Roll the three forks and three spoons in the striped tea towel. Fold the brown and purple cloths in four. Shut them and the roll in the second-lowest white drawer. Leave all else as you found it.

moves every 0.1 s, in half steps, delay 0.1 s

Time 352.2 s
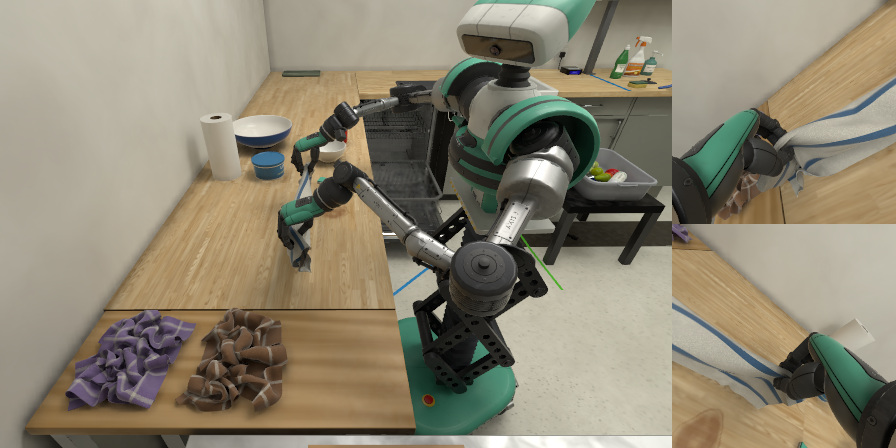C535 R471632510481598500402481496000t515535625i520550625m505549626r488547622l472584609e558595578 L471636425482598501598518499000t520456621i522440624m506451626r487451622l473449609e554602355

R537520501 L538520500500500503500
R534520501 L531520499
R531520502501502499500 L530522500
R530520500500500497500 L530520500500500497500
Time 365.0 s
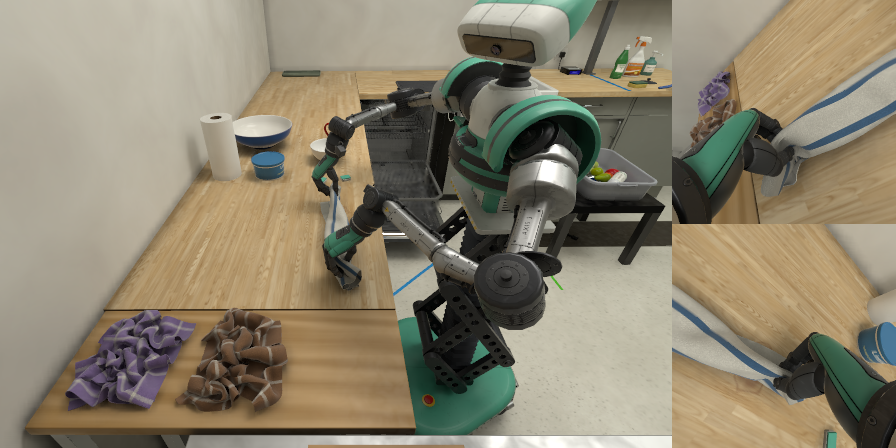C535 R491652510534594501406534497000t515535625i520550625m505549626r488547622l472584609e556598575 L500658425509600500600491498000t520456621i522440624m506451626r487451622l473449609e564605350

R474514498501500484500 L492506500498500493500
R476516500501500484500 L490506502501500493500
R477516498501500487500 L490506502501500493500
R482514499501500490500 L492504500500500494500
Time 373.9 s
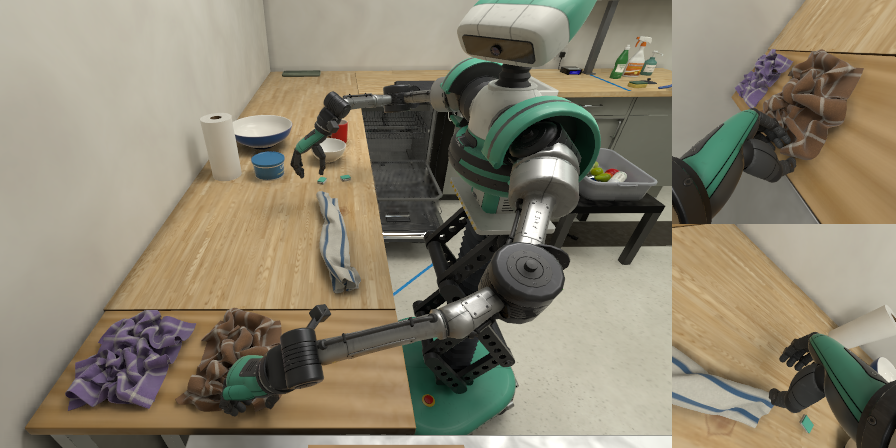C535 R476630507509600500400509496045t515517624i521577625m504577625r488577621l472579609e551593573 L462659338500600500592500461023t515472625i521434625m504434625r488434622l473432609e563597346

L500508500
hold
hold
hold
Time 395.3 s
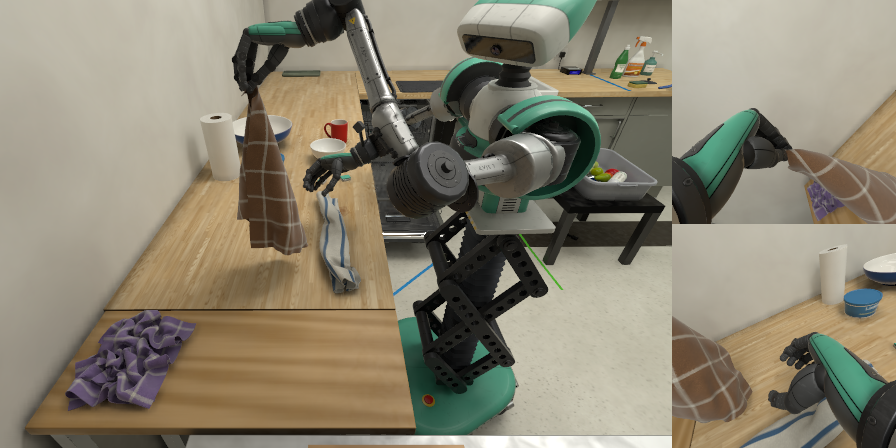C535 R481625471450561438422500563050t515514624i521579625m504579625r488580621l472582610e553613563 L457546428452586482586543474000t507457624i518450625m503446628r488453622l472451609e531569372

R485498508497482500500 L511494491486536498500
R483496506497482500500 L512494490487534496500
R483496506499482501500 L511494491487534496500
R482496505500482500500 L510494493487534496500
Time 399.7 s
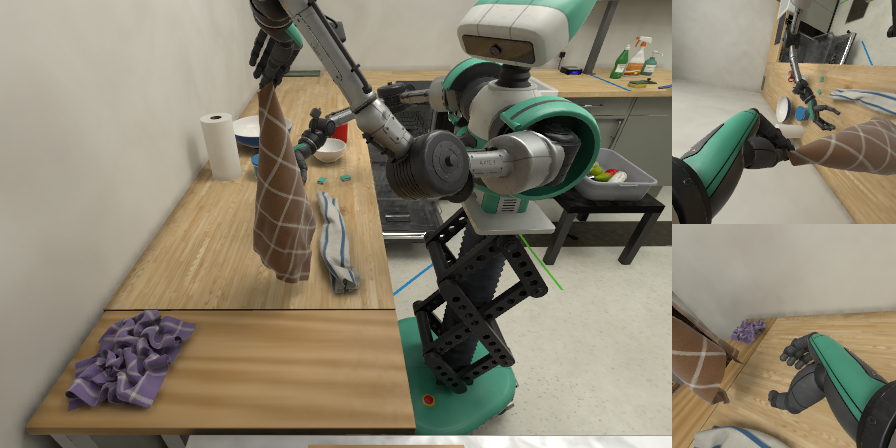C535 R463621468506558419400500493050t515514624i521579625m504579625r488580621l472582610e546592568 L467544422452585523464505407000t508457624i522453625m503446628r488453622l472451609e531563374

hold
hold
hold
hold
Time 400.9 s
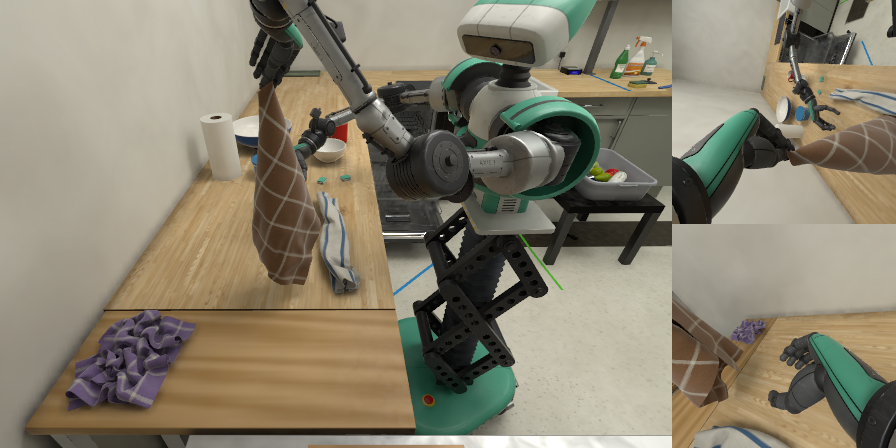C535 R463621468506558419400500493050t515514624i521579625m504579625r488580621l472582610e546592568 L467544422452585523464505407000t508457624i522453625m503446628r488453622l472451609e531563374

hold
hold
hold
hold
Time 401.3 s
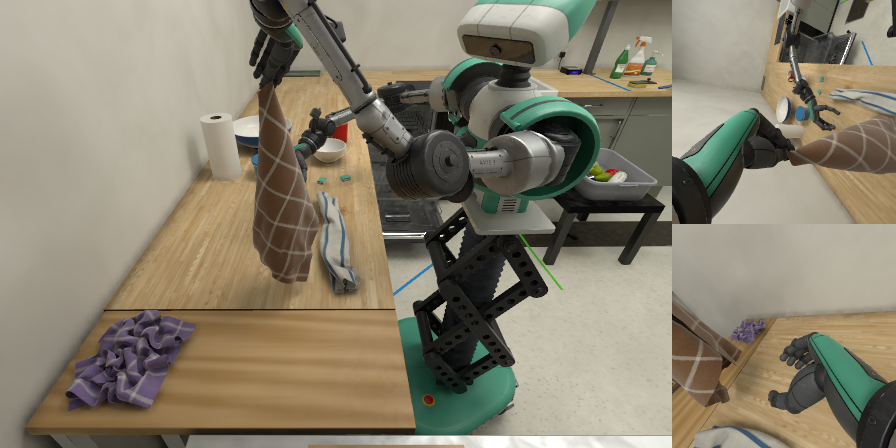C535 R463621468506558419400500493050t515514624i521579625m504579625r488580621l472582610e546592568 L467544422452585523464505407000t508457624i522453625m503446628r488453622l472451609e531563374

hold
hold
hold
hold
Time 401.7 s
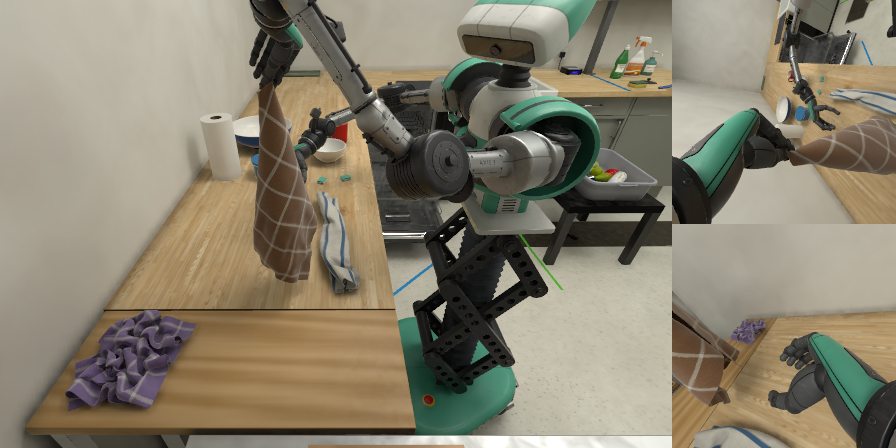C535 R463621468506558419400500493050t515514624i521579625m504579625r488580621l472582610e546592568 L467544422452585523464505407000t508457624i522453625m503446628r488453622l472451609e531563374

hold
hold
hold
hold
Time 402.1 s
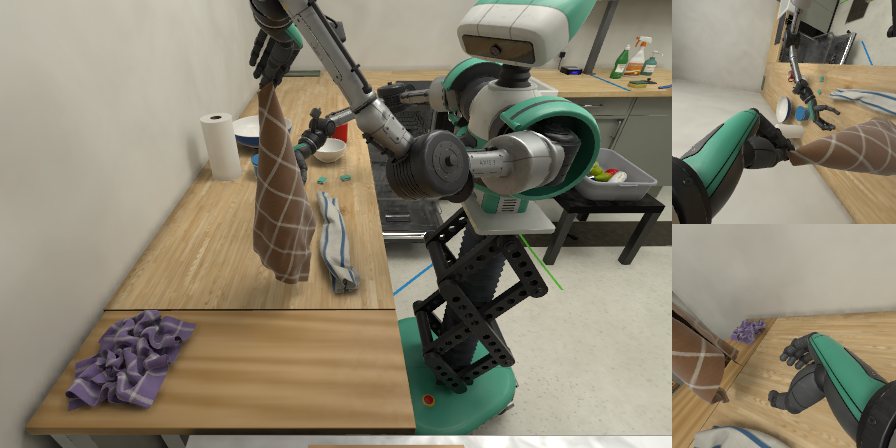C535 R463621468506558419400500493050t515514624i521579625m504579625r488580621l472582610e546592568 L467544422452585523464505407000t508457624i522453625m503446628r488453622l472451609e531563374

hold
hold
hold
hold
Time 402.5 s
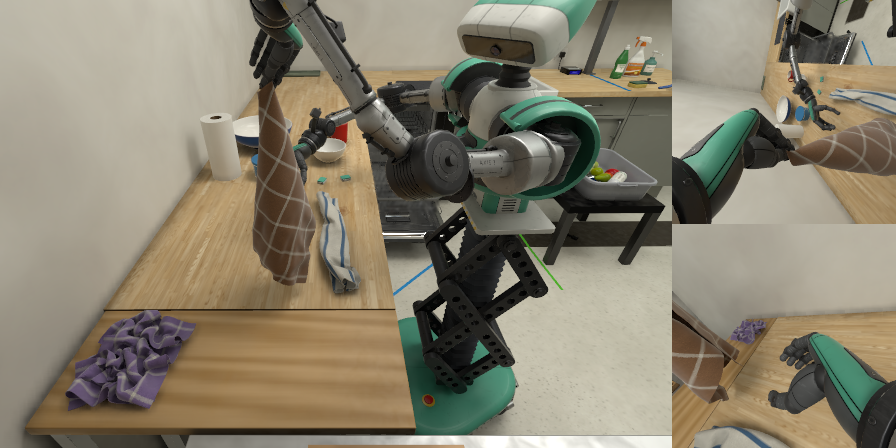C535 R463621468506558419400500493050t515514624i521579625m504579625r488580621l472582610e546592568 L467544422452585523464505407000t508457624i522453625m503446628r488453622l472451609e531563374

hold
hold
hold
hold
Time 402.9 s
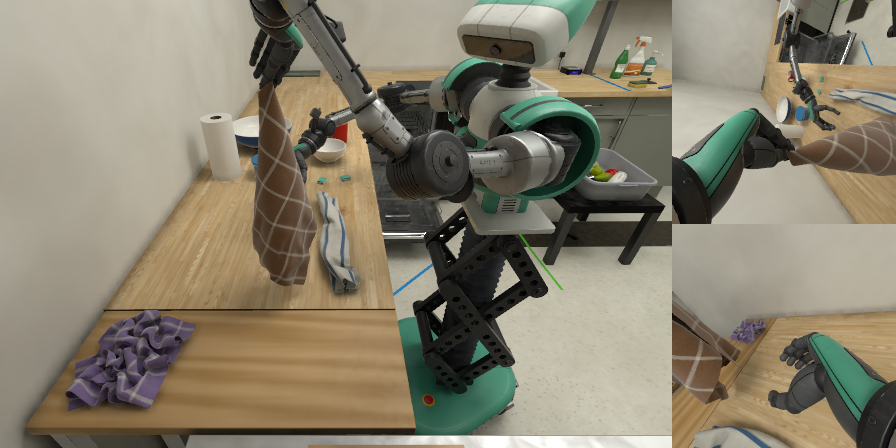C535 R463621468506558419400500493050t515514624i521579625m504579625r488580621l472582610e546592568 L467544422452585523464505407000t508457624i522453625m503446628r488453622l472451609e531563374

hold
hold
hold
hold
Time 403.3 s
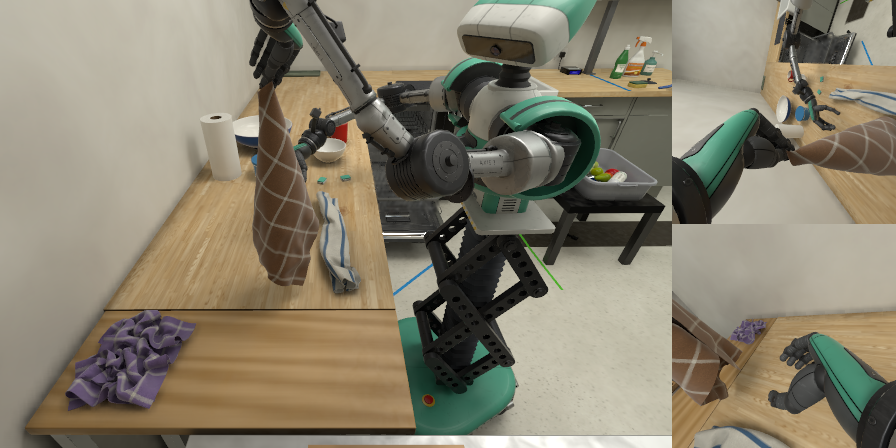C535 R463621468506558419400500493050t515514624i521579625m504579625r488580621l472582610e546592568 L467544422452585523464505407000t508457624i522453625m503446628r488453622l472451609e531563374

hold
hold
hold
hold
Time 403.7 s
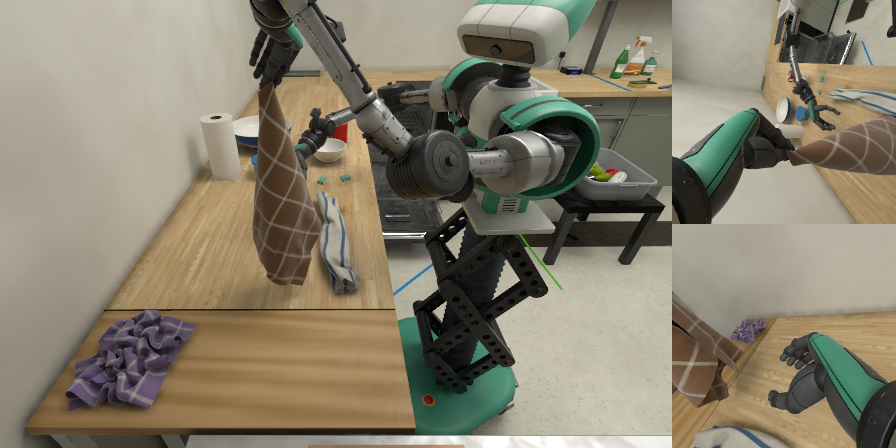C535 R463621468506558419400500493050t515514624i521579625m504579625r488580621l472582610e546592568 L467544422452585523464505407000t508457624i522453625m503446628r488453622l472451609e531563374

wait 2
R501498493500504500500t500503500i500497500m500498500r500498500l500498500
R504498484500506500500t500506500i500495500m500495500r500495500l500496500
R506496473500510500500
R507496466500514500500i500495500m500495500r500495500l500496500
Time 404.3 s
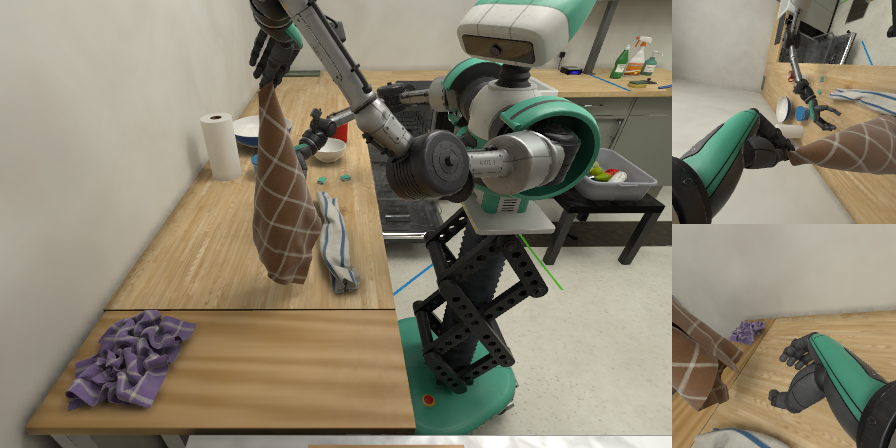C535 R464620467504558419400500495046t515516624i521577625m504577625r488578621l472580610e545592568 L467544422452585523464505407000t508457624i522453625m503446628r488453622l472451609e531563374

R505494462499516501500t500503500m500496500r500496500l500496500
R507496460499516501500i500499500m500499500l500496500
R507496463500518500500t501511498i500495499m500498499
R507494463500518500500t500499500i501500500m500500501
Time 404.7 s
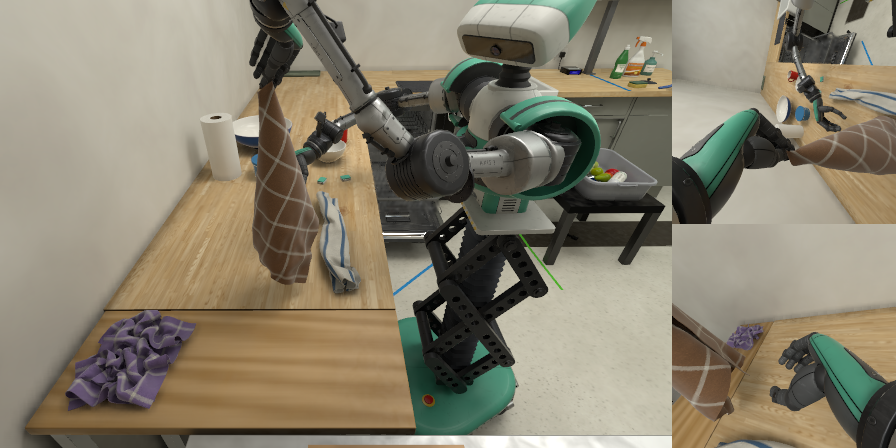C535 R464620459496557418400500505036t515521624i521572625m504572625r488572621l472575609e543596564 L467544422452585523464505407000t508457624i522453625m503446628r488453622l472451609e531563374

R505494462499516501500t500507499i500496500m500497500
R507494460499516501500t499496501i500502500m500500501e486518468
R505496462500516500500i500501500
R507494463500516500500m500501500
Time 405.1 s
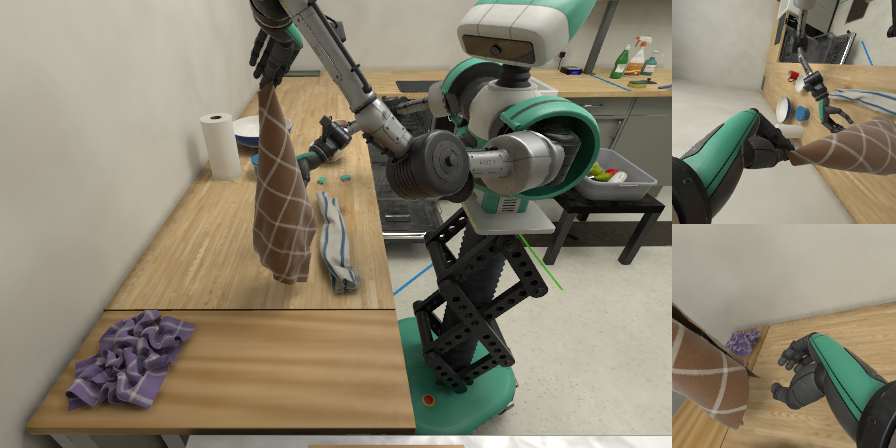C535 R465619451486557419401500517029t515526623i521569625m504570625r488572621l472574610e541601558 L467544422452585523464505407000t508457624i522453625m503446628r488453622l472451609e531563374

R506498470500514500500
R505496477500510500500
R502498489
R501498496
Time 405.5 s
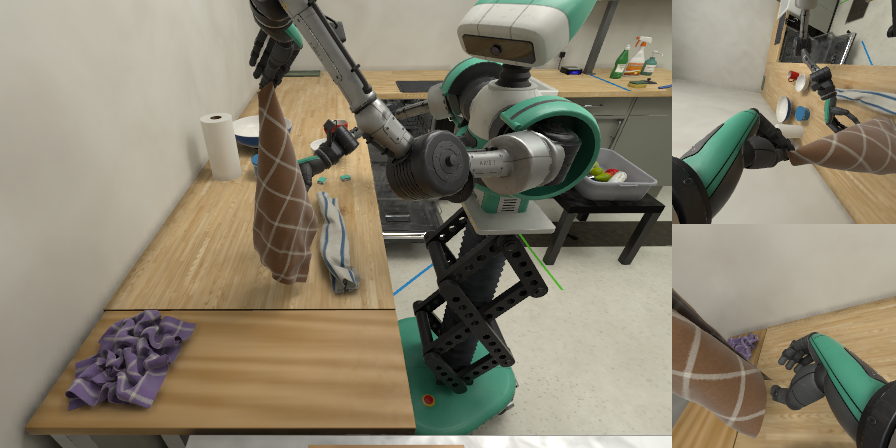C535 R466618445478557421404500527034t515522624i521571625m504571625r488572621l472574610e539604551 L467544422452585523464505407000t508457624i522453625m503446628r488453622l472451609e531563374

hold
hold
hold
hold
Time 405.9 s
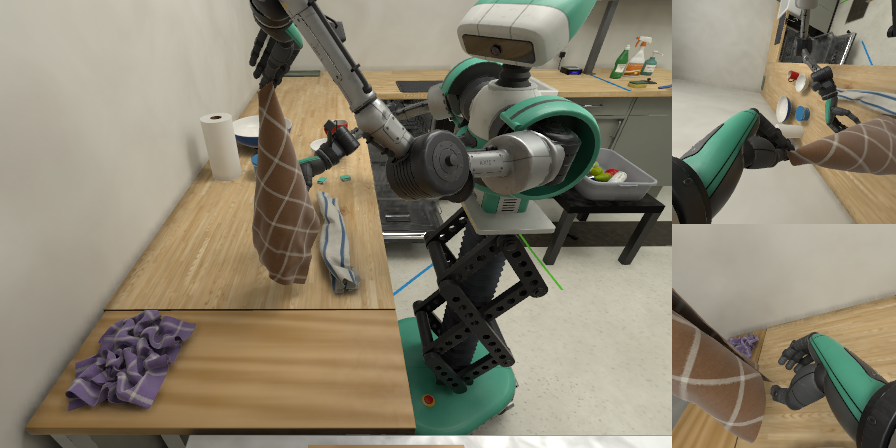C535 R466618444478557421404500527034t515522624i521571625m504571625r488572621l472574610e538605551 L467544422452585523464505407000t508457624i522453625m503446628r488453622l472451609e531563374

hold
hold
hold
hold
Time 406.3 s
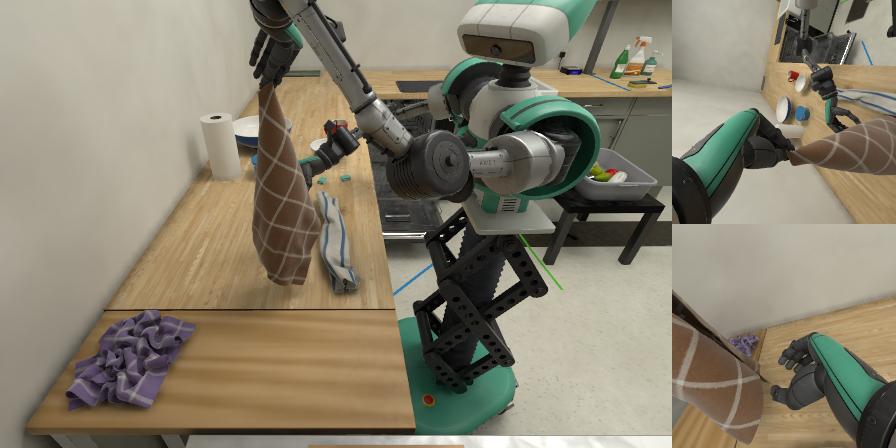C535 R466618444478557421404500527034t515522624i521571625m504571625r488572621l472574610e538605551 L467544422452585523464505407000t508457624i522453625m503446628r488453622l472451609e531563374

hold
hold
hold
hold
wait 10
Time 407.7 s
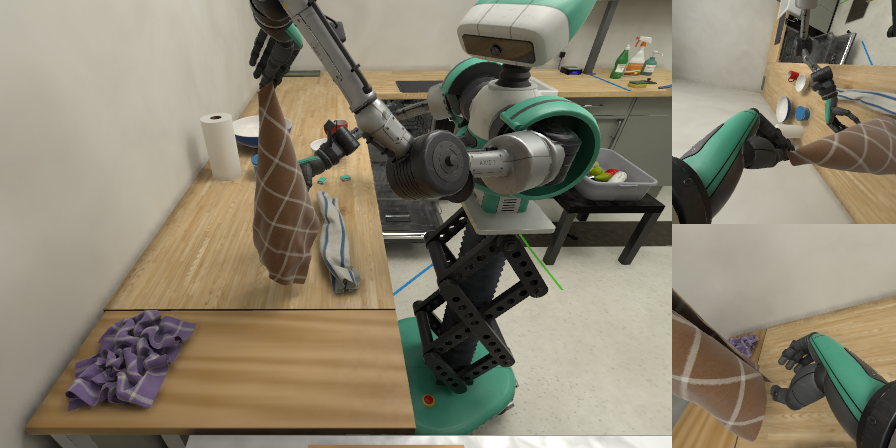C535 R466618444478557421404500527034t515522624i521571625m504571625r488572621l472574610e538604551 L467544422452585523464505407000t508457624i522453625m503446628r488453622l472451609e531563374

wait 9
R500504497500502500500
R500510494500506500500
R498516487500508500500
R495518485501510501500
R495518482501510501500
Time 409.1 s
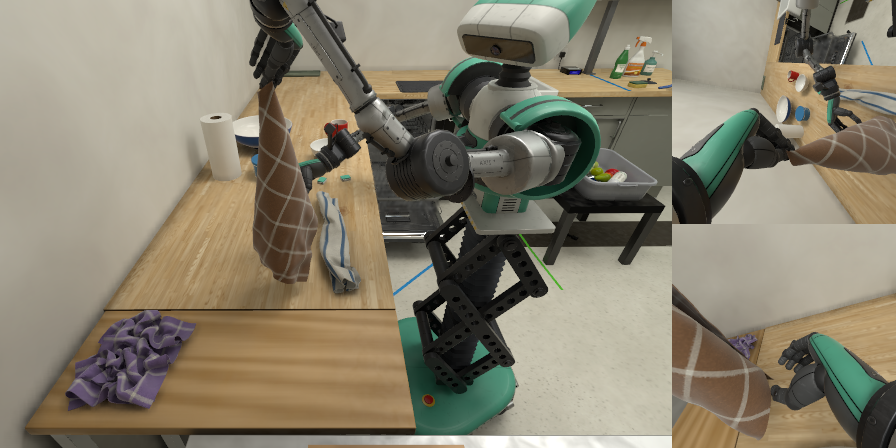C535 R466620443475557422405500530034t515522624i521571625m504571625r488572621l472574610e538606549 L467544422452585523464505407000t508457624i522453625m503446628r488453622l472451609e531563374

R495514482500510500500
R496510480500508500500
R495510479
R493510478500504500500
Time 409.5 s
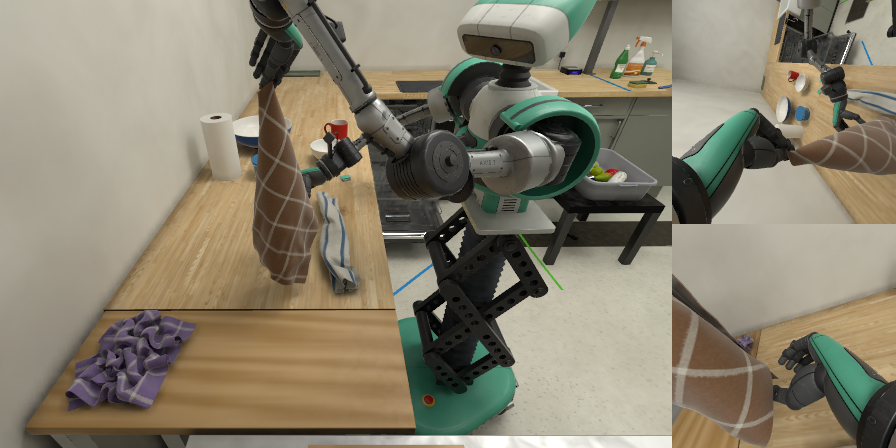C535 R464623439470557424407500537034t515522624i521571625m504571625r488572621l472574610e537609543 L467544422452585523465505407000t508457624i522453625m503446628r488453622l472451609e531563374

R492506476
R494504480500504500500
R494502486
hold
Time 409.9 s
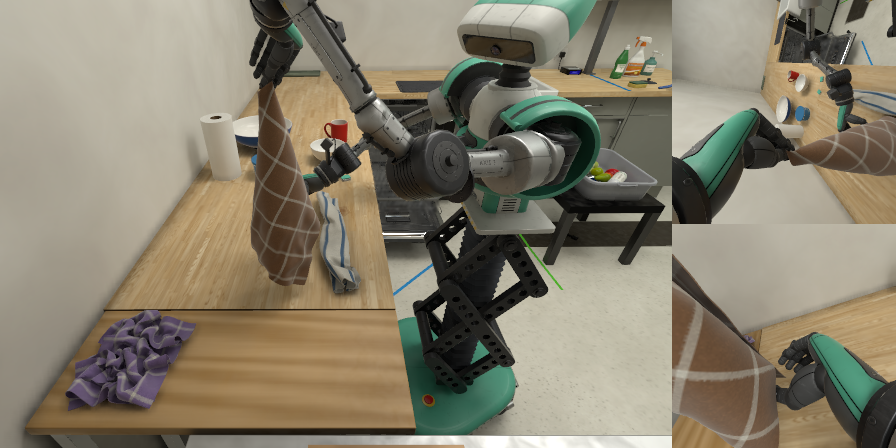C535 R462625435468557425408500539034t515522624i521571625m504571625r488572621l472574610e536610538 L467544422452585523464505407000t508457624i522453625m503446628r488453622l472451609e531563374

Re497494500
R500498500
hold
hold
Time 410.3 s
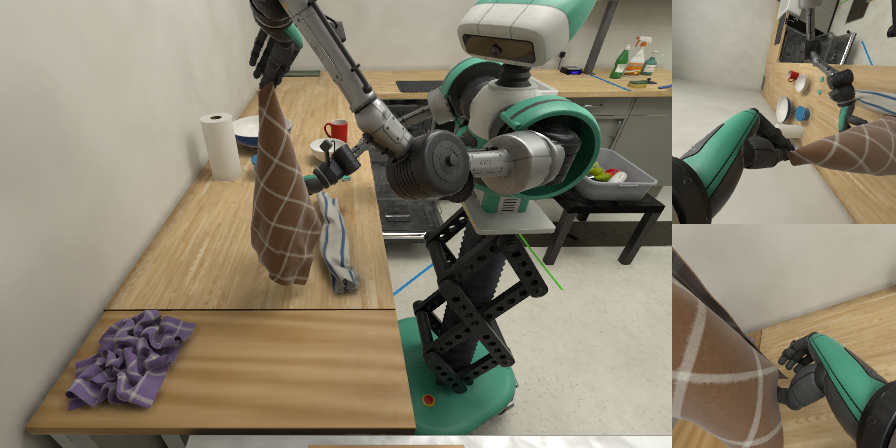C535 R462625434468557425408500539034t515522624i521571625m504571625r488572621l472574610e535610537 L467544422452585523464505407000t508457624i522453625m503446628r488453622l472451609e531563374

hold
hold
hold
hold
hold
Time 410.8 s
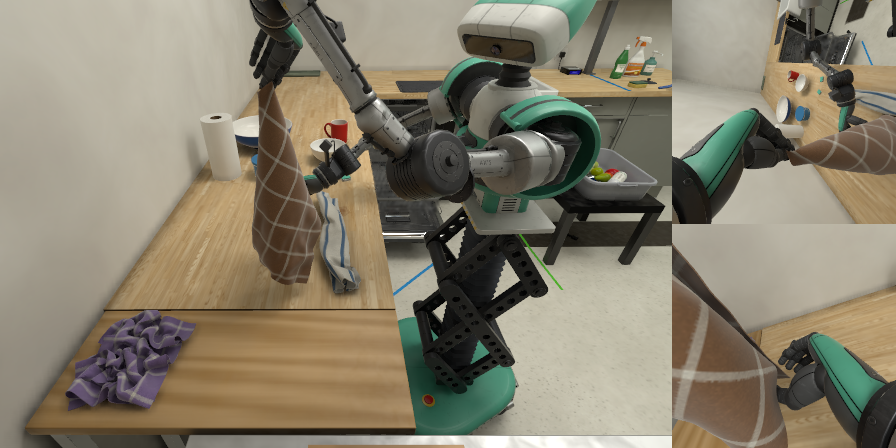C535 R462625434468557425408500539034t515522624i521571625m504571625r488572621l472574610e535610537 L467544422452585523464505407000t508457624i522453625m503446628r488453622l472451609e531563374

hold
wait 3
Rt500503500i500497500m500496500r500497500l500496500
Rt500505500i500496500m500495500r500496500l500495500
Rm500495500r500496500
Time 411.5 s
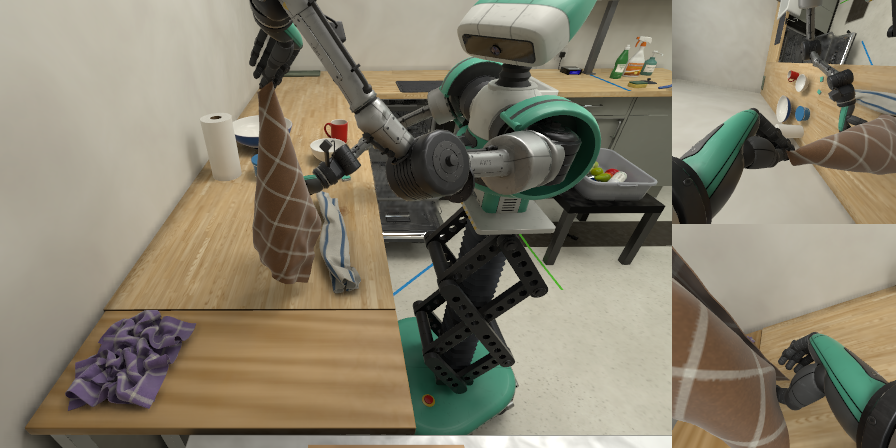C535 R462625434468557425408500539033t515523624i521571625m504571625r488571621l472573610e535610537 L467544422452585523464505407000t508457624i522453625m503446628r488453622l472451609e531563374

Rt500504500i500496500m500495500r500496500l501494500
Rt500503500i500496500m500495500r500496500l501494500
Rt500503500m500495500r500496500l500494500
Rt500504500i500496500m500495500r500496500l500494500
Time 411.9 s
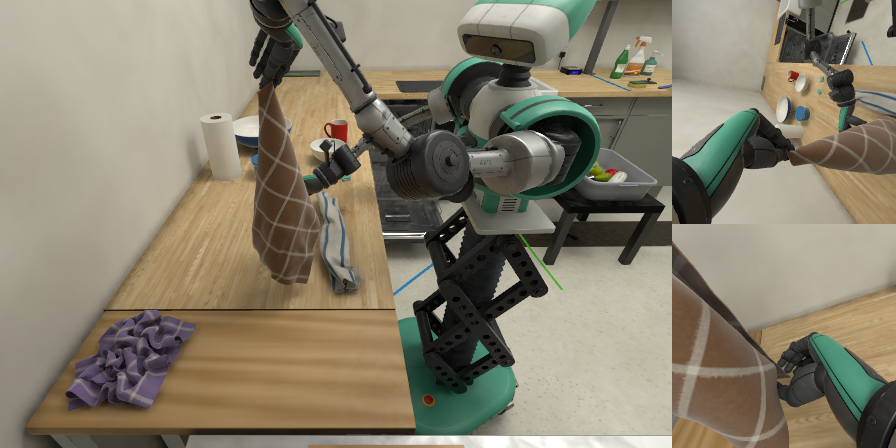C535 R462625434468557425408500539022t515528624i521565625m504564625r488566621l473566610e535610537 L467544422452585523464505407000t508457624i522453625m503446628r488453622l472451609e531563374

Ri500496500m500495500r500496500l500494500
Rt500504500i500496500m500495500r500496500l500494500
Rt500504500i500496500m500495500r500496500l500494500
Rt500504500i500496500m500495500r500496500l500494500
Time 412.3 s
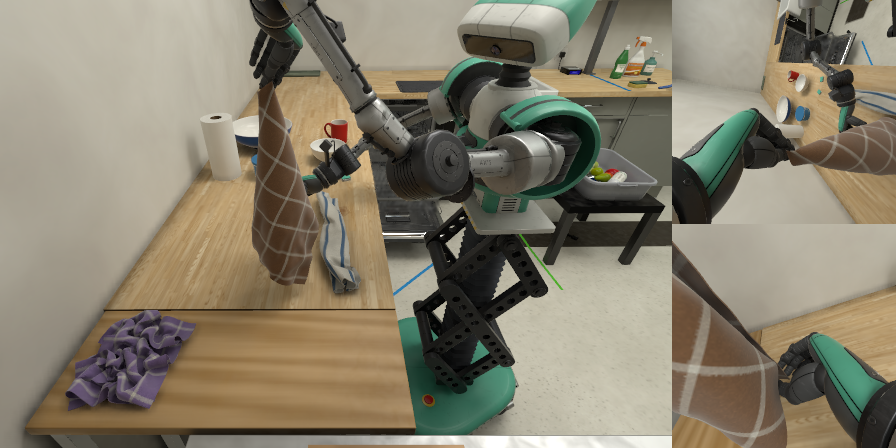C535 R462625434468557425408500539012t515532624i521561625m504558625r488561621l472558610e535610537 L467544422452585523464505407000t508457624i522453625m503446628r488453622l472451609e531563374

Rt500504500i500496500m500495500r500496500l500494500
Rt500504500i500496500m500494500r500496500l500494499
Rt500504500i500496500m500494500r500496500
Rt500504500i500495500r500496500
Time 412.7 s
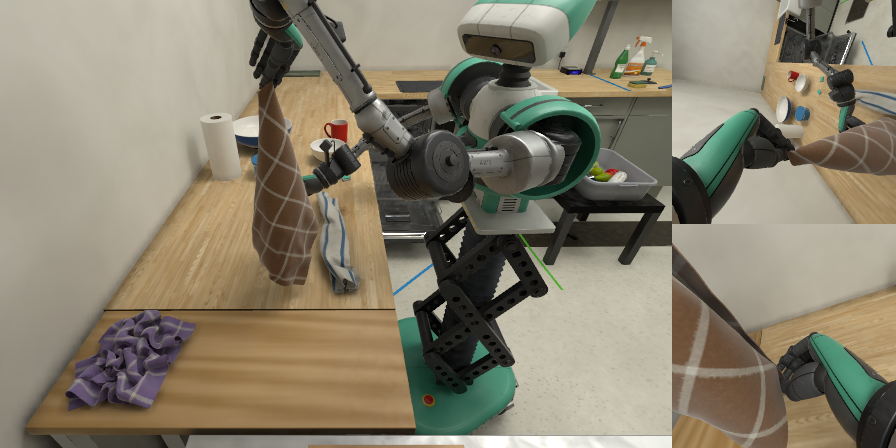C535 R462625434468557425408500539002t515537624i521556625m504551626r488556621l472551610e535610537 L467544422452585523464505407000t508457624i522453625m503446628r488453622l472451609e531563374

Rt500505500i500495500m500496499r500496500
Rt500507500i500494500m500497499r500495500
Rt500504499i500493498r500495500
Rt501510497i499494498m500496498r500496500
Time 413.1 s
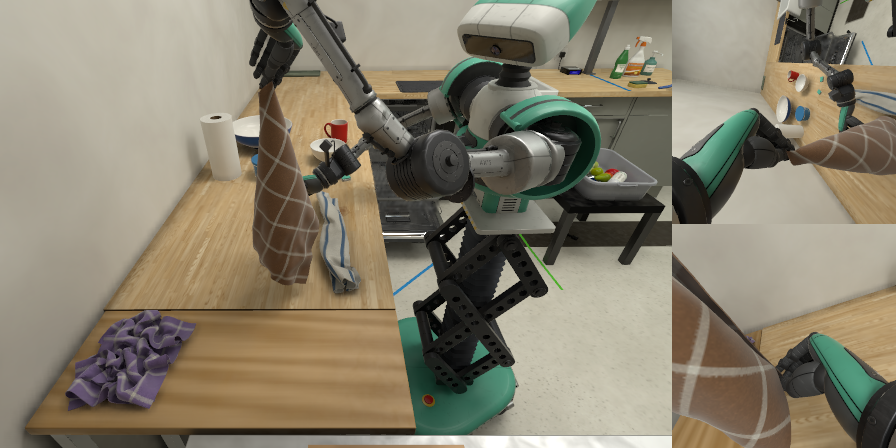C535 R462625434468557425408500539000t515537626i522554627m504549627r488551622l472549609e535610537 L467544422452585523464505407000t508457624i522453625m503446628r488453622l472451609e531563374

Rt502519494i498491497m501493497
Rt503527490i498490496m501492496
Rt503528489i499489495
Rm501492495
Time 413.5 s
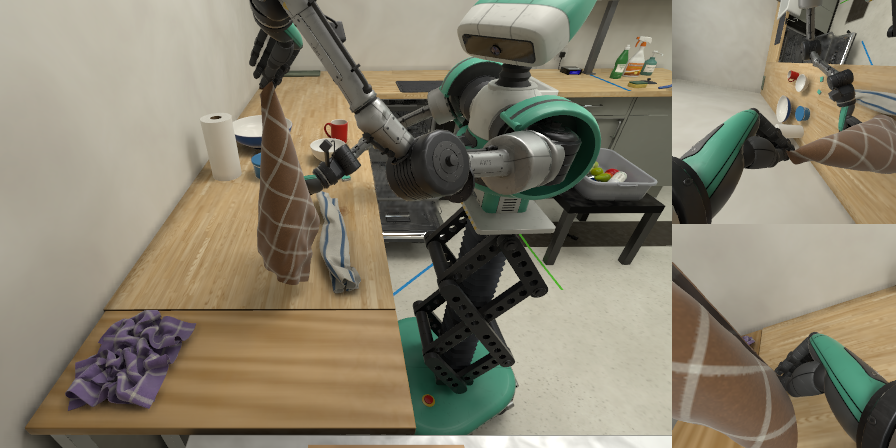C535 R462625434468557425408500539000t514537626i521551626m504549627r488547622l472549609e535610537 L467544422452585523464505407000t508457624i522453625m503446628r488453622l472451609e531563374

Rt503526490
hold
hold
hold
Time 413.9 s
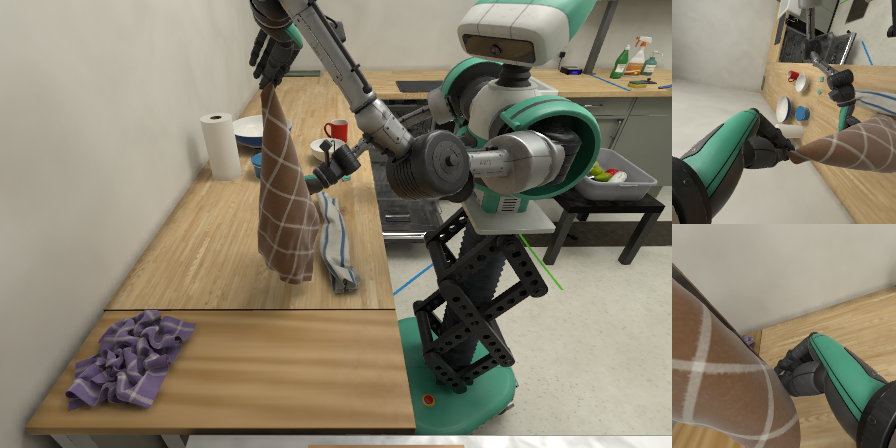C535 R462625434468557425408500539000t514538625i523551626m504550626r488547622l472549609e535610537 L467544422452585523464505407000t508457624i522453625m503446628r488453622l472451609e531563374

hold
hold
hold
hold
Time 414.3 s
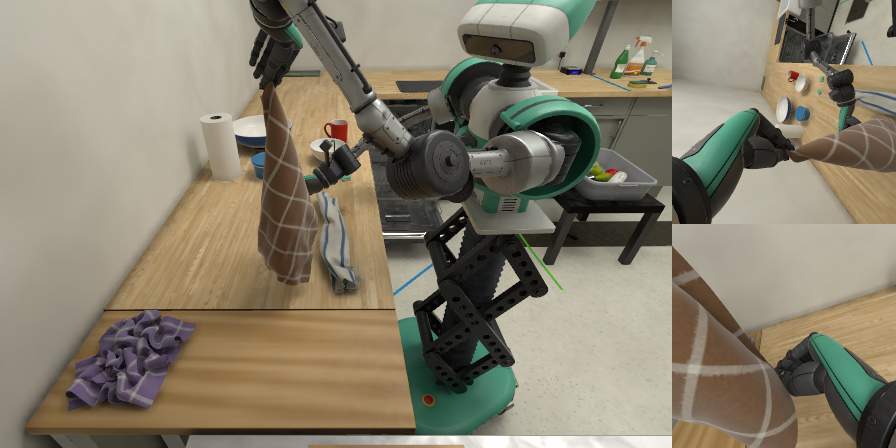C535 R462625434468557425408500539000t513539625i522550625m504550626r488547622l472549609e535610537 L467544422452585523464505407000t508457624i522453625m503446628r488453622l472451609e531563374

hold
hold
hold
hold
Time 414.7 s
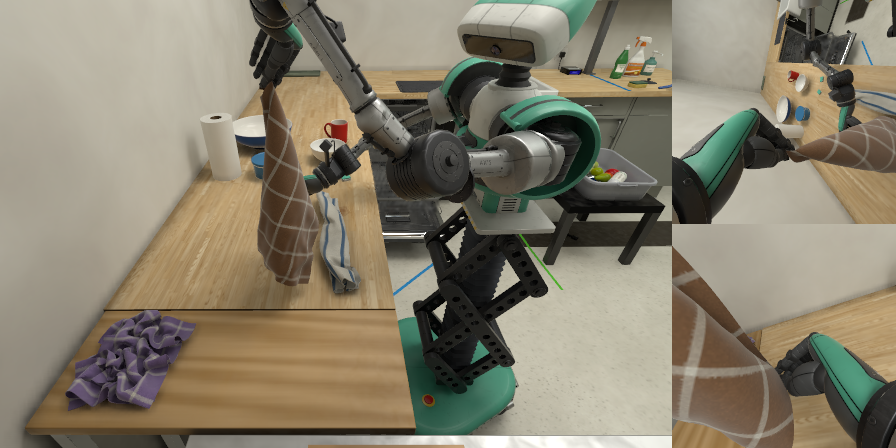C535 R462625434468557425408500539000t513539625i522550625m504550626r488547622l472549609e535610537 L467544422452585523464505407000t508457624i522453625m503446628r488453622l472451609e531563374

hold
hold
hold
hold
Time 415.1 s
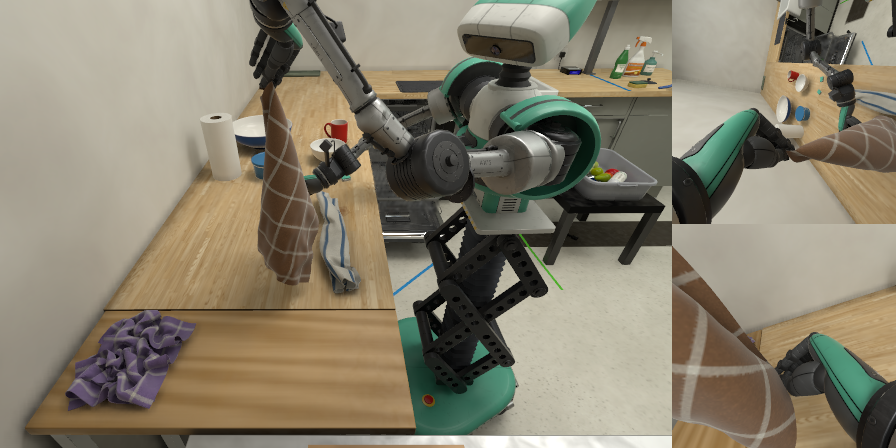C535 R462625434468557425408500539000t513539625i522550625m504550626r488547621l472549609e535610537 L467544422452585523464505407000t508457624i522453625m503446628r488453622l472451609e531563374

hold
hold
hold
hold
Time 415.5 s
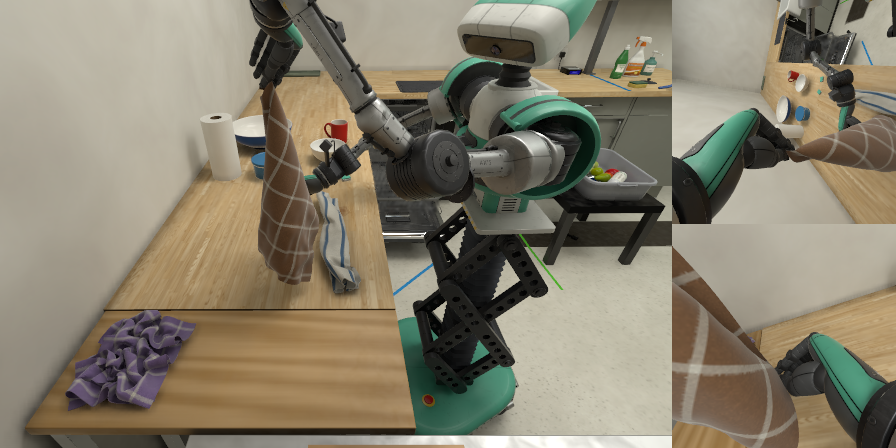C535 R462625434468557425408500539000t513539625i522550625m504550626r488547622l472549609e535610537 L467544422452585523464505407000t508457624i522453625m503446628r488453622l472451609e531563374

hold
hold
hold
hold
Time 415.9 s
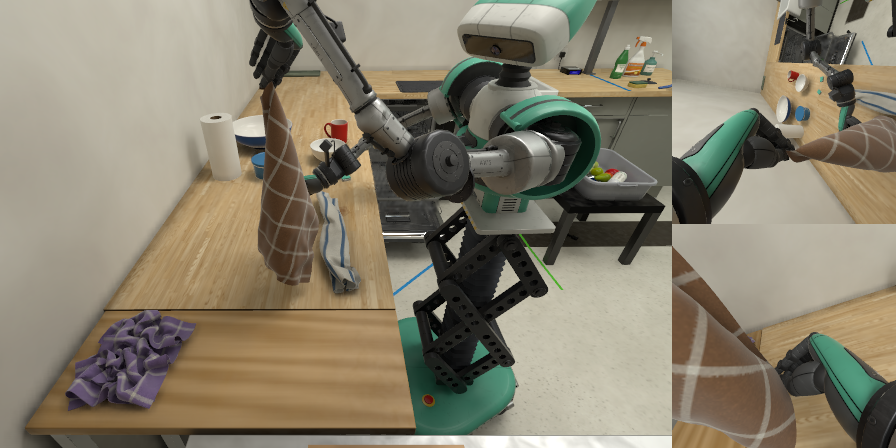C535 R462625434468557425408500539000t513539625i522550625m504550626r488547621l472549609e535610537 L467544422452585523464505407000t508457624i522453625m503446628r488453622l472451609e531563374

hold
hold
hold
hold
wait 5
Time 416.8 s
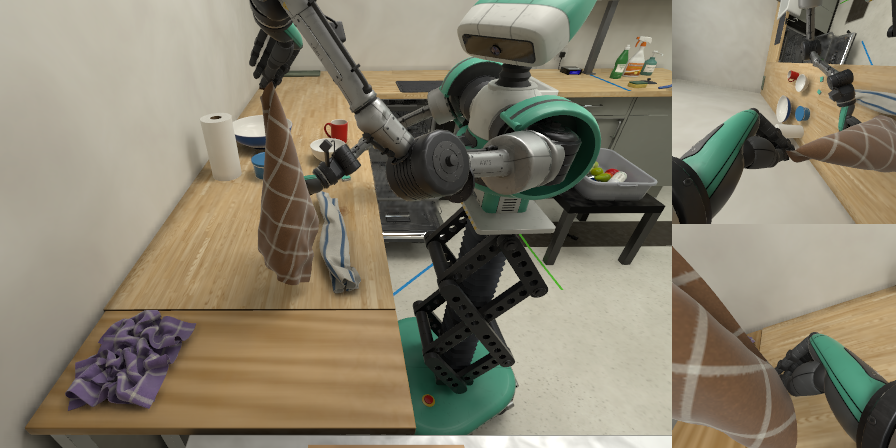C535 R462625434468557425408500539000t513539625i522550625m504550626r488547622l472549609e535610537 L467544422452585523464505407000t508457624i522453625m503446628r488453622l472451609e531563374

hold
hold
hold
hold
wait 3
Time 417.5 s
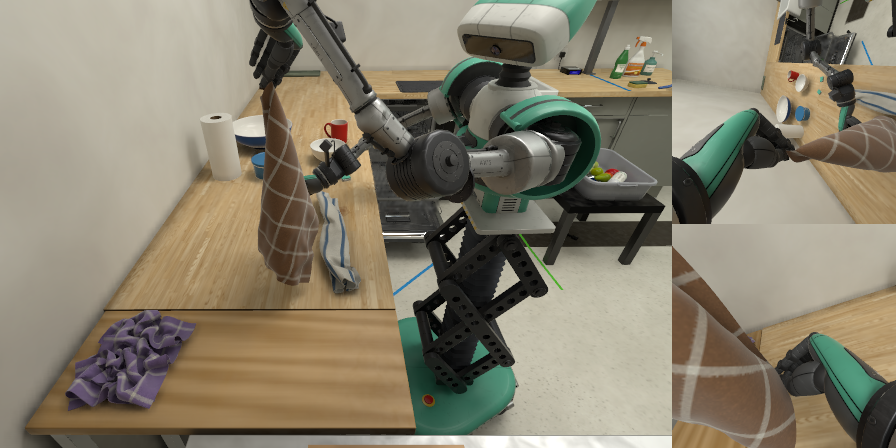C535 R462625434468557425408500539000t513539625i522550625m504550626r488547622l472549609e535610537 L467544422452585523464505407000t508457624i522453625m503446628r488453622l472451609e531563374

hold
hold
hold
hold
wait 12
